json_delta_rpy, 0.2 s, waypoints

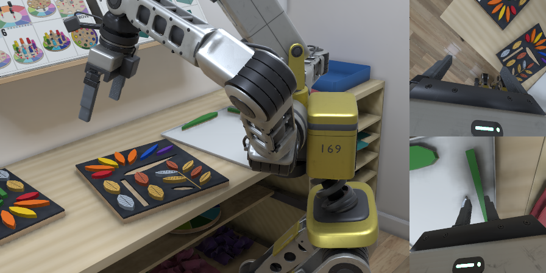R 245 -632 48, 0 0 -100, -49 -87 0, 29. L 365 319 386, 40 -2 -91, -5 -100 0, 110. Base. Camera -46 1120 668, 24 -89 -38, -97 -23 -7

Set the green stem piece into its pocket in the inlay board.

{"right": {"position": {"x": -3.1, "y": -7.8, "z": -3.7}, "rotation": {"roll": -0.4, "pitch": 0.0, "yaw": 0.4}}, "left": {"position": {"x": 0.2, "y": -0.5, "z": -0.2}, "rotation": {"roll": 0.0, "pitch": 0.8, "yaw": 0.3}}, "base": {"forward": 0.7, "left": 0.0, "turn_left": 0.0}}
